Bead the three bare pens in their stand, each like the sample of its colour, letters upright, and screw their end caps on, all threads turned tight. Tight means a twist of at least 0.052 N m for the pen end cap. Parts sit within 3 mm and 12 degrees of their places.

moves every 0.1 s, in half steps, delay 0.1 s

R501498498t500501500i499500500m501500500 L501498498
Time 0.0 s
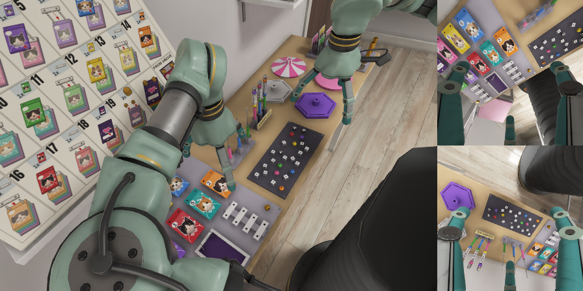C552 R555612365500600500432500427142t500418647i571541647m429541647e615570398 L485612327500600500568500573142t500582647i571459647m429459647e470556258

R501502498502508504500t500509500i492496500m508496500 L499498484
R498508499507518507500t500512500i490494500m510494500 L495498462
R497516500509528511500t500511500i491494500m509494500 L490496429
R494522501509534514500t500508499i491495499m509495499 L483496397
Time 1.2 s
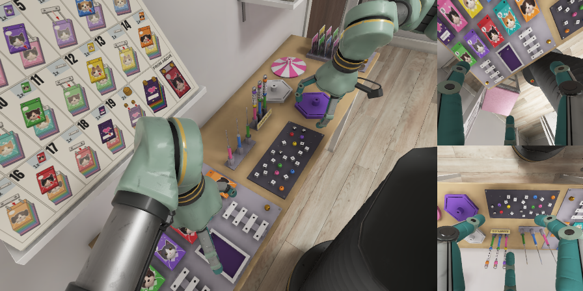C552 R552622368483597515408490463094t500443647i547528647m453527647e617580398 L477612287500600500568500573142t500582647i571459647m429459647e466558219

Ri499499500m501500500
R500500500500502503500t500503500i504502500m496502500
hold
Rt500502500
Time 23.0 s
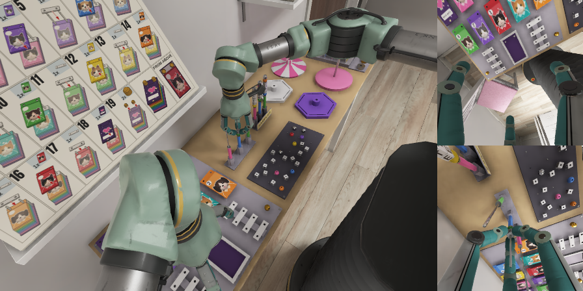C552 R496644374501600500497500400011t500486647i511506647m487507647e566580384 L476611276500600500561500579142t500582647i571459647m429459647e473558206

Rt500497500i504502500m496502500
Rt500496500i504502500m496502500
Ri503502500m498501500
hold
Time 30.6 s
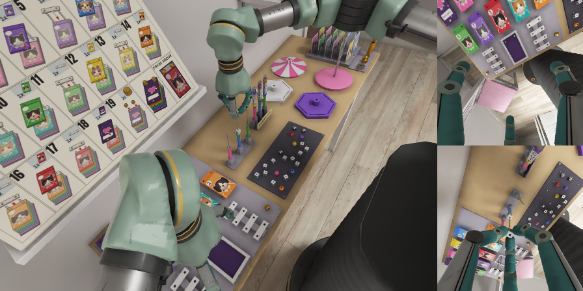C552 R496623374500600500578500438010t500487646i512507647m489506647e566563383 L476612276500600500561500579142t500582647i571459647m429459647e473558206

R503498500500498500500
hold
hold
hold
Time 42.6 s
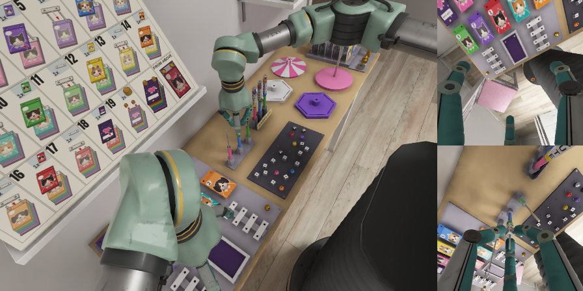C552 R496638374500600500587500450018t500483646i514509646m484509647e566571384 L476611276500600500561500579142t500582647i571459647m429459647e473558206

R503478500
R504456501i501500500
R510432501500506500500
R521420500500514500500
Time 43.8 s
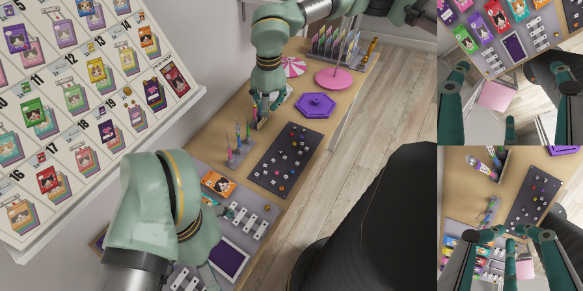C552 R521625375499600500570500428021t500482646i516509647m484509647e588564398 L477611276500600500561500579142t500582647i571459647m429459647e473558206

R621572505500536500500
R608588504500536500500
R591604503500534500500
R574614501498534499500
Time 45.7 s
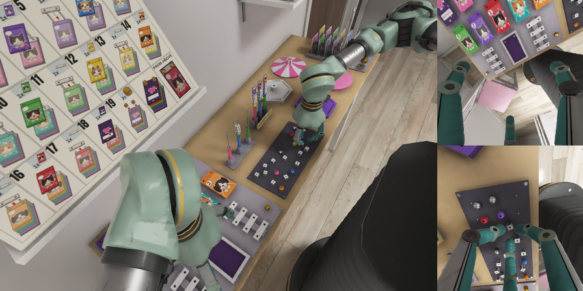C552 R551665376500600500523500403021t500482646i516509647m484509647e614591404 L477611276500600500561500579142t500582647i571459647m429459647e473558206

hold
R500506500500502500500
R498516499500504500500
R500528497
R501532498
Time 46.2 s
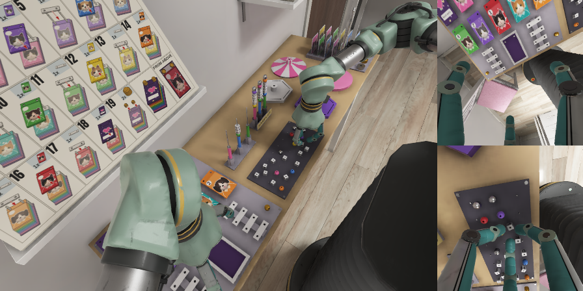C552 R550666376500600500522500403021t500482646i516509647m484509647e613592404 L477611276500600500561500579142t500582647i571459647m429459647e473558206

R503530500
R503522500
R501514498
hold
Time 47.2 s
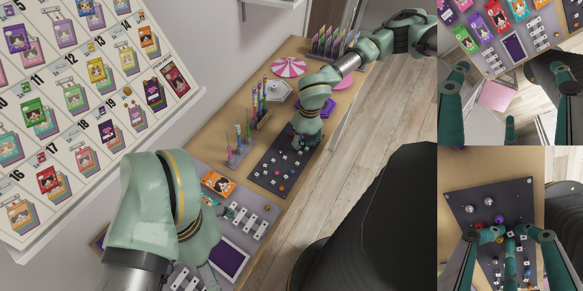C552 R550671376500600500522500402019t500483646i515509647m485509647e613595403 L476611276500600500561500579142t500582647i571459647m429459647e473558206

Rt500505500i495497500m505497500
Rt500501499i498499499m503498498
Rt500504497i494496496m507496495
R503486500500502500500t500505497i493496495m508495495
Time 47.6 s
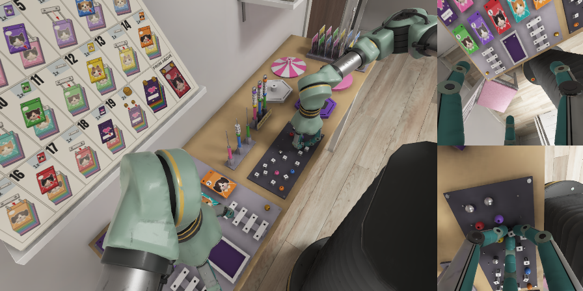C552 R550671376500600500522500402012t500486647i513507647m488507647e613595403 L476611276500600500561500579142t500582647i571459647m429459647e473558206

R501466498m507496496
R490436499502506501500i494497497m506496497
R474408496500510500500
R453390496500512500500
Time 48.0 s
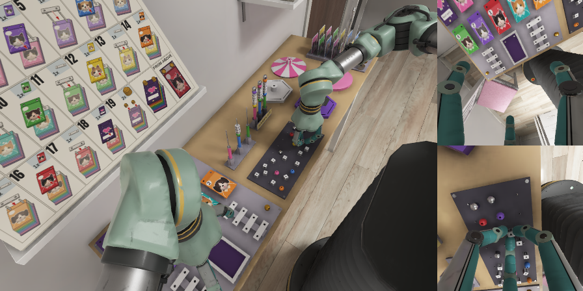C552 R550666376500600500520500402010t500486646i511507646m489506646e613593404 L477611276500600500561500579142t500582647i571459647m429459647e473558206

R433382494500514500500
R415382494500514500500
R405386493500514500500
R395392493500514500500i495495497m506497497
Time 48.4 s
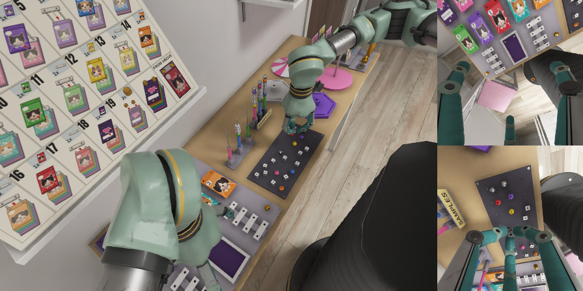C552 R539649376500600500513500401010t500486646i511507646m489506646e605585403 L476611276500600500561500579142t500582647i571459647m429459647e473558206

R390398491500514500500
R385406492500514500500
R379414492500514500500
R376424492500516500500
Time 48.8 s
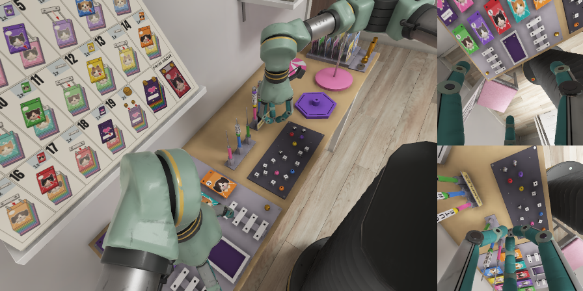C552 R521633375500600500505500400010t500486646i512507646m489506646e590575399 L476611276500600500561500579142t500582647i571459647m429459647e473558206

R375436491502516501500
R388450492502516501500
R407466493502514501500
R435480496502512501500
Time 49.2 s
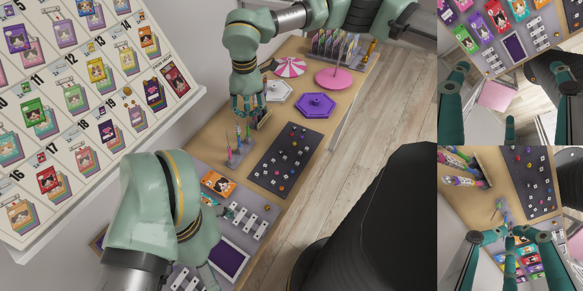C552 R504625374501600500498500400010t500486646i512507646m489506646e573568389 L476612276500600500561500579142t500582647i571459647m429459647e473558206

hold
hold
hold
hold
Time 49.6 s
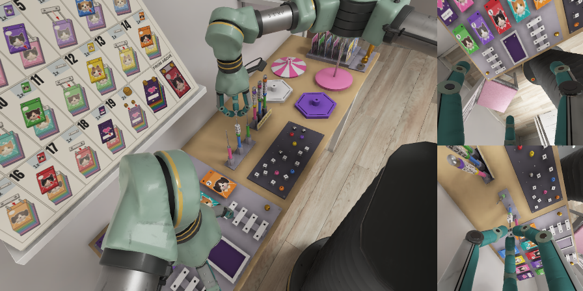C552 R496623374500600500492500400010t500486646i512507646m489506646e566566383 L476612276500600500561500579142t500582647i571459647m429459647e473558206

hold
Rt500506497i496495498
hold
R503498500
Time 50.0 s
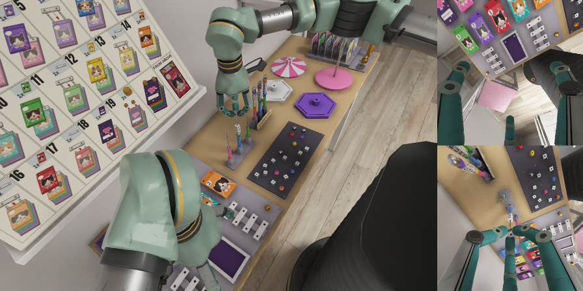C552 R496622374500600500492500400010t500486646i512507646m489506646e566566383 L476611276500600500561500579142t500582647i571459647m429459647e473558206

R504498501
hold
Ri494496496m505495497
hold
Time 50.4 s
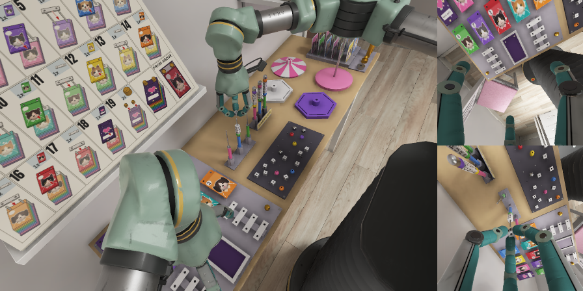C552 R496623374500600500492500400011t500487646i513506647m489507646e566566383 L476612276500600500561500579142t500582647i571459647m429459647e473558206

hold
R503510500500496500500
R502520501500492500500
R502528501
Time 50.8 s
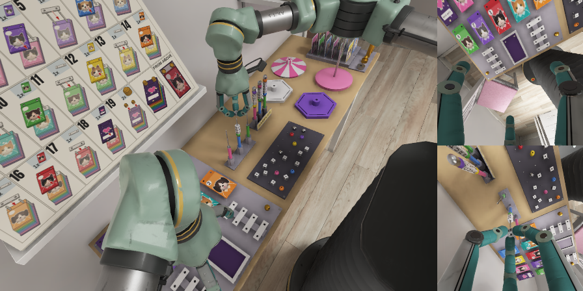C552 R496623374500600500493500400010t500487646i512506646m489506646e566567383 L476611276500600500561500579142t500582647i571459647m429459647e473558206

R502530501
R503536500
R504544501
R504542501
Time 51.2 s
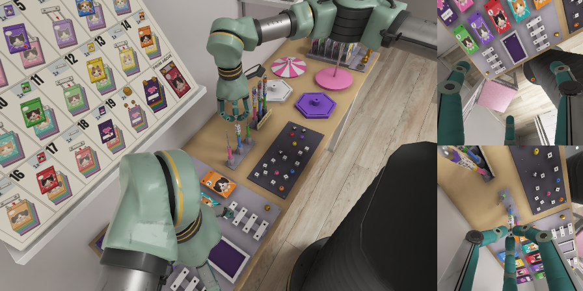C552 R495629374500600500496500400010t500487646i512506646m489506646e565570383 L476612276500600500561500579142t500582647i571459647m429459647e473558206

R504532501
R503518500
Ri495496498
hold
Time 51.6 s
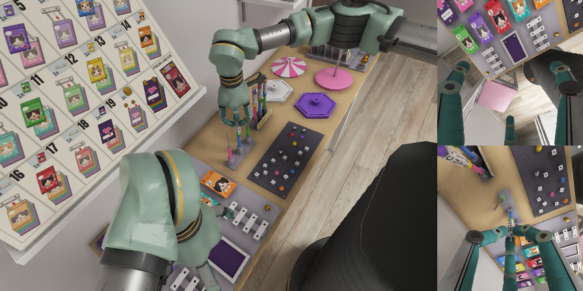C552 R495634374500600500496500400010t500487646i512506646m489506646e566573384 L476612276500600500561500579142t500582647i571459647m429459647e473558206

hold
hold
Rt500503499i497498499m502498499
Rt500501500i500500499m501500500
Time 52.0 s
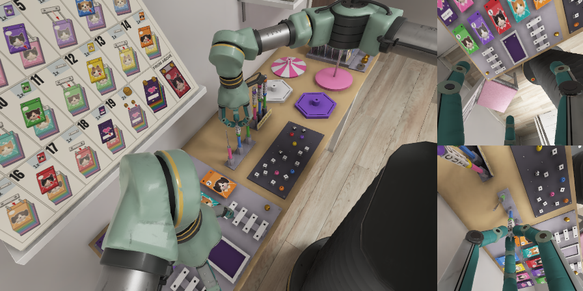C552 R495634374500600500496500400011t500487646i512507646m489506646e565574384 L476611276500600500561500579142t500582647i571459647m429459647e473558206

Rt500498500i501501500m499501500
Rt500497500i503501500m498501500
Rt500497500i503501500m497501500
Rm497501500
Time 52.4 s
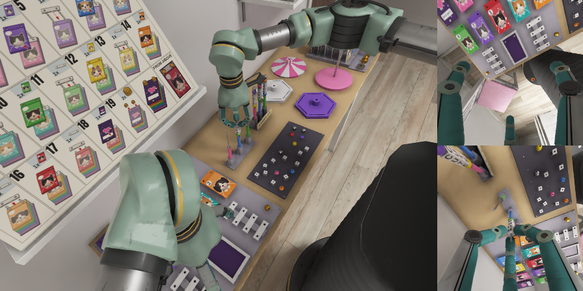C552 R495634374500600500496500400015t500484647i514508647m487507647e565574384 L476612276500600500561500579142t500582647i571459647m429459647e473558206

Rt500498500i501501500m497502500
hold
R504486501
R504466501499498502500
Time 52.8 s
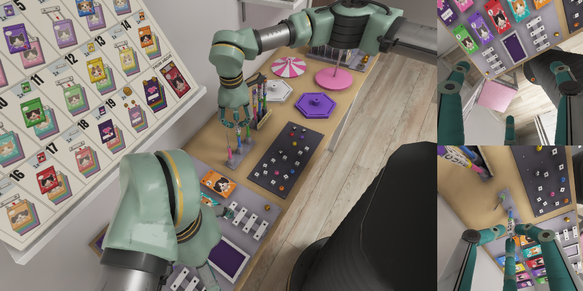C552 R495634374500600500496500400020t500482647i516509646m484509647e565574384 L476612276500600500561500579142t500582647i571459647m429459647e473558206

R511446494499490502500
R526436480500474500500
R547450462500460500500i501501500
R569482446500452500500
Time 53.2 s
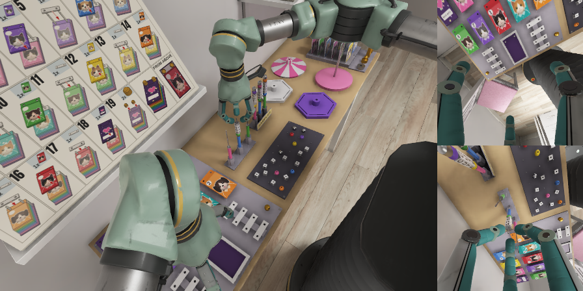C552 R496628373500600500500500400020t500482647i516509646m484509647e567570384 L476612276500600500561500579142t500582647i571459647m429459647e473558206

R585520434500448500500
R589554429500448500500
R586576432498448499500
R581592435498448499500
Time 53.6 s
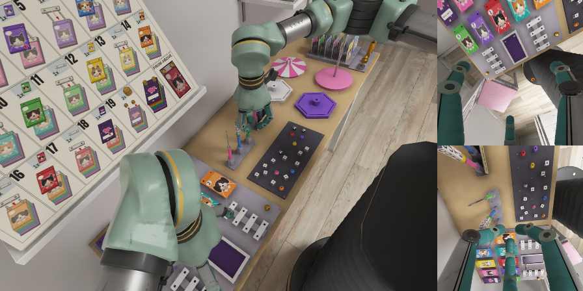C552 R508630363499600501530501405021t500482647i517509646m484509647e573569389 L476611276500600500561500579142t500582647i571459647m429459647e473558206

R574600440498448499500
R567608445500448500500
R558610452498448499500
R547612462500448500500
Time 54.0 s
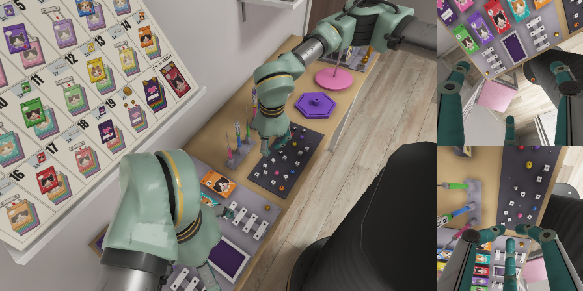C552 R519646353500600501555501417021t500482647i517509646m484509647e577578392 L476612276500600500561500579142t500582647i571459647m429459647e473558206

R534602474500446500500
R522586484500446500500
R511560494500456500500
R505534497500472500500
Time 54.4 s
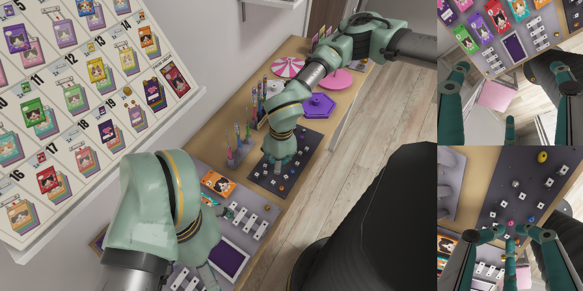C552 R524662349500600500577500436021t500482647i517509646m484509647e578588392 L476611276500600500561500579142t500582647i571459647m429459647e473558206

R503514500499486502500
hold
hold
hold
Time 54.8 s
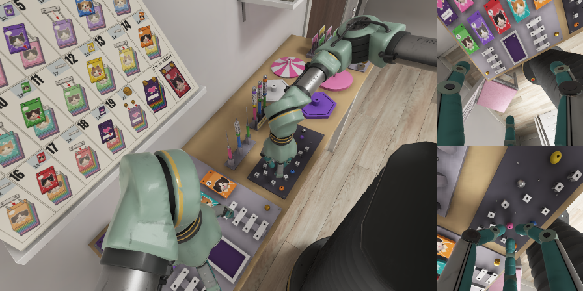C552 R524665349500600500582500443021t500482647i517509646m484509647e578590391 L476611276500600500561500579142t500582647i571459647m429459647e473558206

hold
R503508500
R503520500
R503532500
R502536501
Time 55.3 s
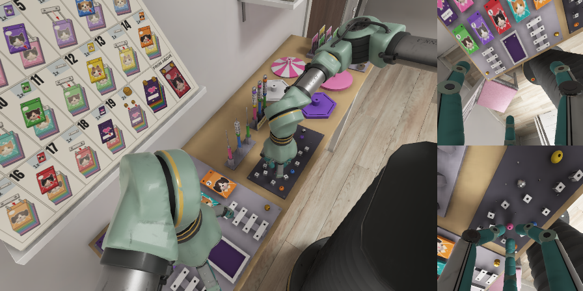C552 R524665349500600500582500443021t500482647i517509646m484509647e578591391 L476611276500600500561500579142t500582647i571459647m429459647e473558206

R502530501
R503522500
R503512500
hold
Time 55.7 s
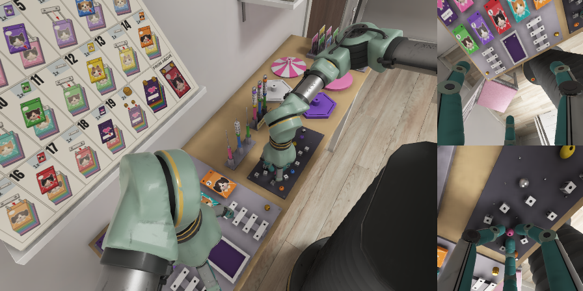C552 R524671349500600500582500443021t500482647i517509646m484509647e578594391 L476612276500600500561500579142t500582647i571459647m429459647e473558206

hold
hold
Rt500505500i496498500m504497500
hold
Rt500505500i496498500m504497500
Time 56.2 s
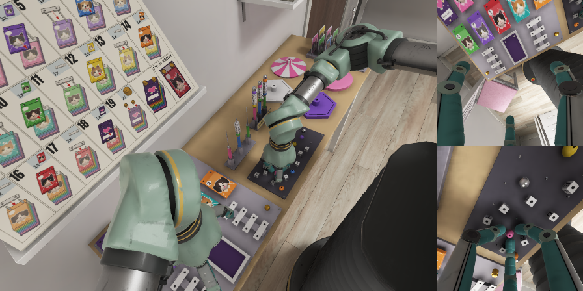C552 R524672349500600500582500443020t500483647i516509646m485509647e578594391 L476611276500600500561500579142t500582647i571459647m429459647e473558206

Rt500505500i496498500m505497500
Rt500501500i498499500m501500500
R503500500t500503498i496497497m504497497
Rt500504498i495497497m505497497
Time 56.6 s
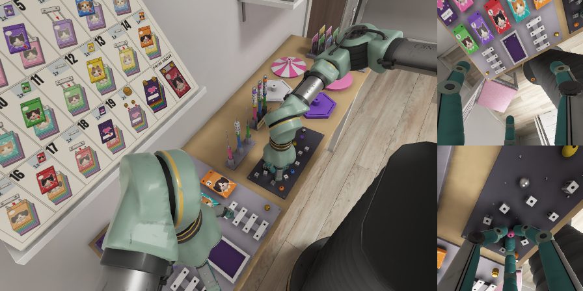C552 R524672349500600500582500443012t500487647i513508647m488507647e578594391 L476611276500600500561500579142t500582647i571459647m429459647e473558206

Rt500504498
R503488500i496498498
R503468500
R496438505
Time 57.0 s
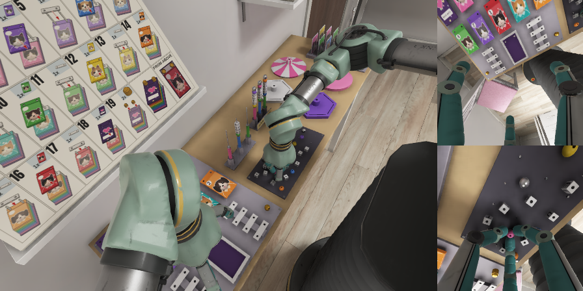C552 R524672349500600500582500443011t500487647i512507646m488507647e578594391 L476612276500600500561500579142t500582647i571459647m429459647e473558206

R487406512
R475384523
R462372534
R452370543
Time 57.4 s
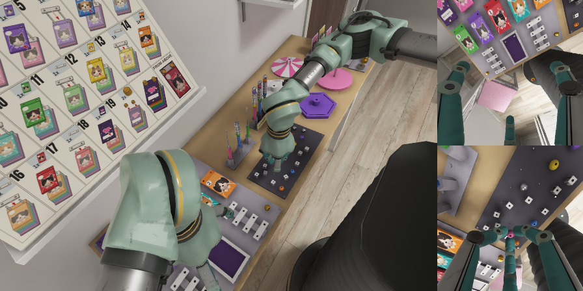C552 R522658351499600500582500443011t500487647i512507646m488507647e578587392 L476611276500600500561500579142t500582647i571459647m429459647e473558206

R444372549
R436378555
R427384561
R423396566
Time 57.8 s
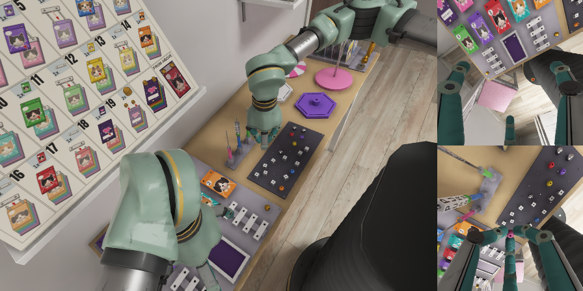C552 R513639359500600500582500443011t500487647i512507646m488507647e576573391 L476611276500600500561500579142t500582647i571459647m429459647e473558206

R421408569
R428428564
R437450556
R456470541
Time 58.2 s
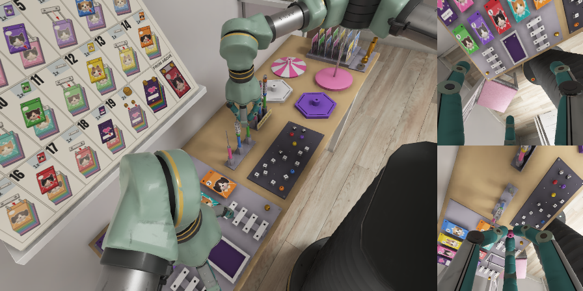C552 R502627368500600500582500443011t500487647i512507646m488507647e570563387 L476612276500600500561500579142t500582647i571459647m429459647e473558206

R475484526
hold
hold
hold
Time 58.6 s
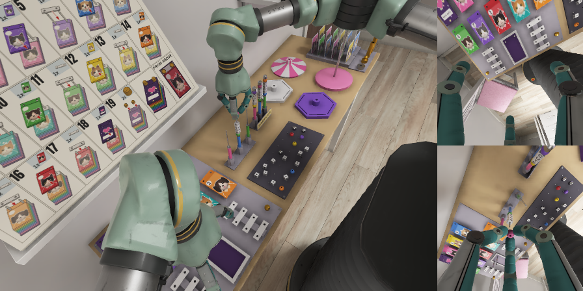C552 R496623374500600500582500443011t500487647i512507646m488507647e566561383 L476612276500600500561500579142t500582647i571459647m429459647e473558206

hold
R503510500
R500520500
R500528500
R502528501
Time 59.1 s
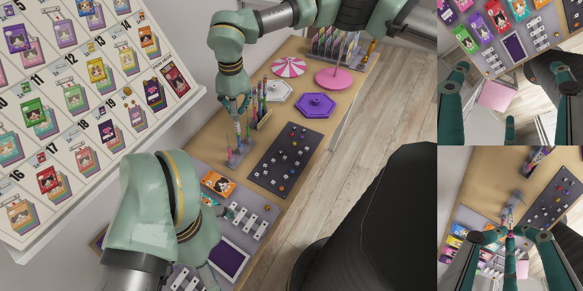C552 R495625374500600500582500443011t500487647i512507646m488507647e566562383 L476611276500600500561500579142t500582647i571459647m429459647e473558206

R504526501
R506524500
R506522500
R504518498
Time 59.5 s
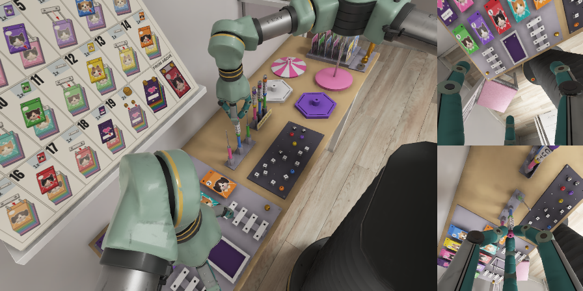C552 R495629374500600500582500443011t500487647i512507646m488507647e566565383 L476612276500600500561500579142t500582647i571459647m429459647e473558206

hold
R503504500
hold
hold
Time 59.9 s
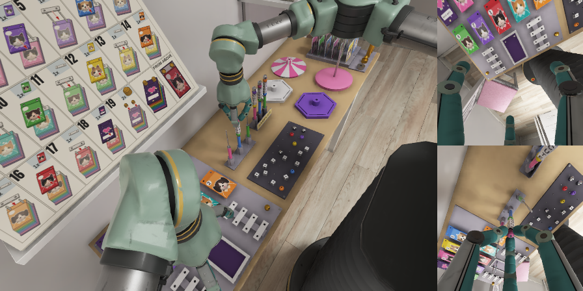C552 R495631374500600500582500443011t500487647i512507646m488507647e566567383 L476612276500600500561500579142t500582647i571459647m429459647e473558206

hold
Rt500502499i498499499m502498499
Rt500499500i499500500m501500500
Rt500498500i501501500m499501500
Rt500497500i503501500m497502500
Rt500497500i504502500m496502500
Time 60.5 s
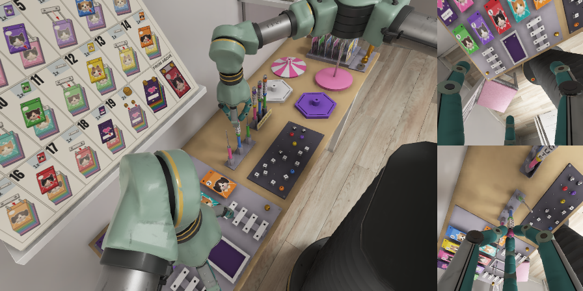C552 R495632374500600500582500443013t500486647i513507647m487507647e566567383 L476611276500600500561500579142t500582647i571459647m429459647e473558206

Rt500497500i503502500
Ri501501500
hold
R506488500t500499500
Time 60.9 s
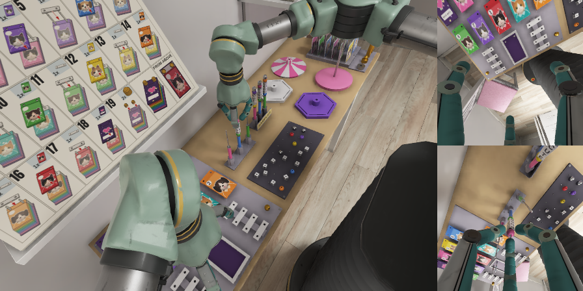C552 R495632374500600500582500443021t500482647i516509646m484509647e566567383 L476611276500600500561500579142t500582647i571459647m429459647e473558206

R506470500
R518454492
R537448479500502500500
R564458463
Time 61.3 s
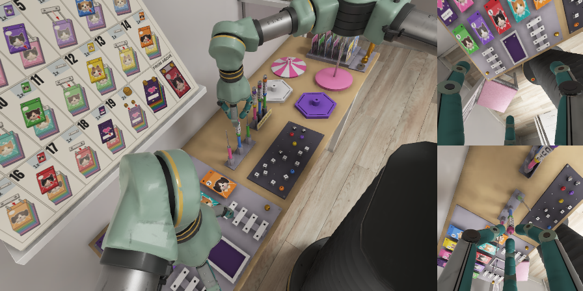C552 R496629374500600500582500443021t500481647i516509646m483509647e566565384 L476612276500600500561500579142t500582647i571459647m429459647e473558206

R590476449e552494541
R609498439500502500500
R616516434
R616532434
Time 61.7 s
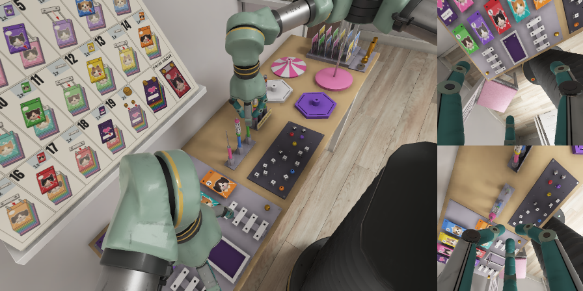C552 R507624367500600500582500442021t500481647i516509646m483509647e574562389 L476612276500600500561500579142t500582647i571459647m429459647e473558206

R612548436498502499500
R605566441
R594584447498504499500
R579598455
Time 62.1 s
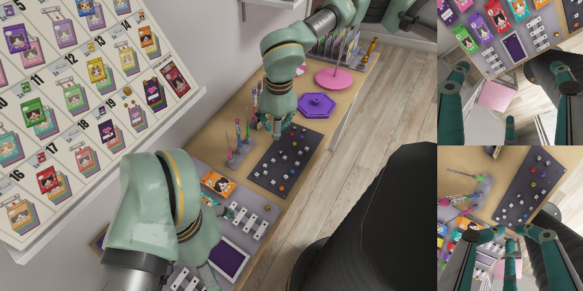C552 R522629358499600500581501441021t500481647i516509646m483509647e583567395 L476611276500600500561500579142t500582647i571459647m429459647e473558206

R564612463
R548618473500502500500
R533620481500502500500
R521608489
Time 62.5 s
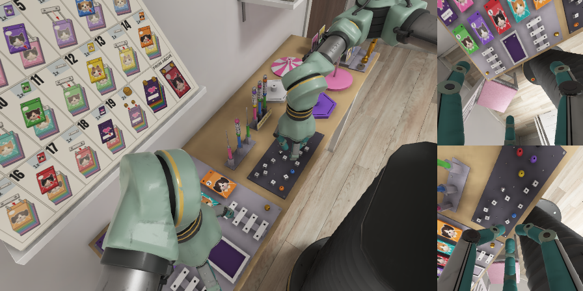C552 R534647350500600500580500440021t500481647i516509646m483509647e586579397 L476611276500600500561500579142t500582647i571459647m429459647e473558206

R511588494500502500500
R505562497500502500500
R504534498
hold
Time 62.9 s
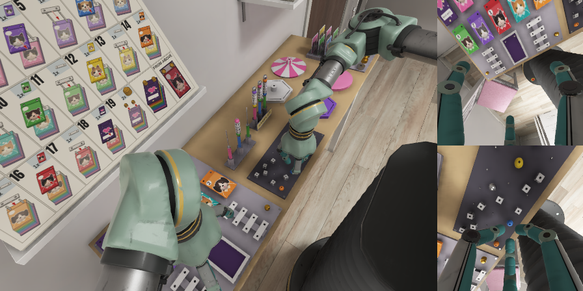C552 R537661349500600500579500439021t500481647i516509646m483509647e586589396 L476611276500600500561500579142t500582647i571459647m429459647e473558206

hold
hold
hold
R502510501500502500500
R502522501500504500500
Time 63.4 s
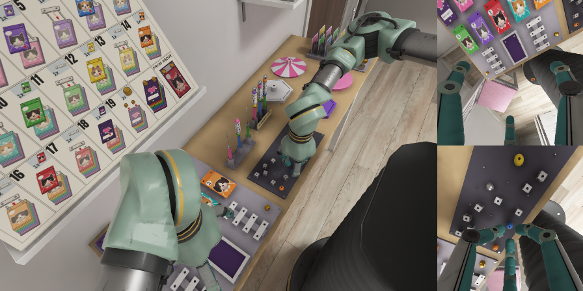C552 R537665349500600500579500439021t500481647i516509646m483509647e586591396 L476611276500600500561500579142t500582647i571459647m429459647e473558206

R502534501
R502536501
R503532500
R501522498
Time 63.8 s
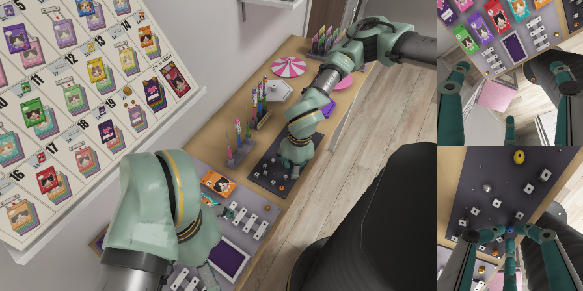C552 R537669349501600500578500437021t500481647i516509646m483509647e587594395 L476611276500600500561500579142t500582647i571459647m429459647e473558206

R501512498
hold
hold
hold
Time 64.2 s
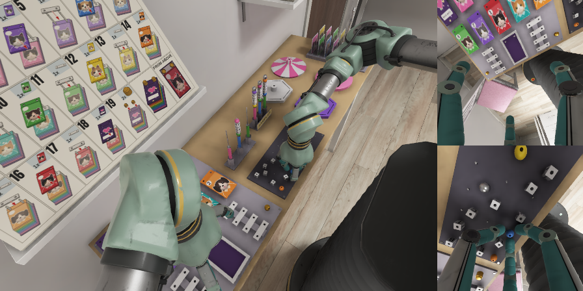C552 R537672349500600500578500437021t500481647i516509646m484509647e587596395 L476611276500600500561500579142t500582647i571459647m429459647e473558206

Rt500505500i496498500m505497500
hold
Rt500505500i496498500
Rt500505500i496497500m505497500
Rt500502499i499499499m502499499
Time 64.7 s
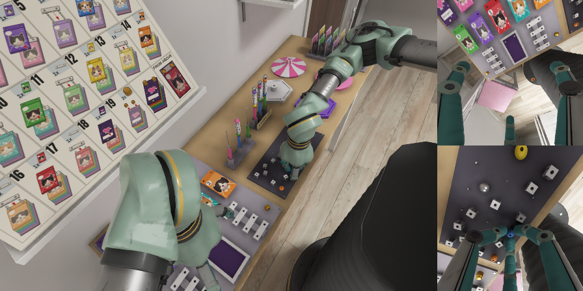C552 R537672349500600500578500437013t500486647i513508647m487507647e587596395 L476611276500600500561500579142t500582647i571459647m429459647e473558206

Rt500504498i495497497m506497497
R504490501
R502472501m505497497
R498442506
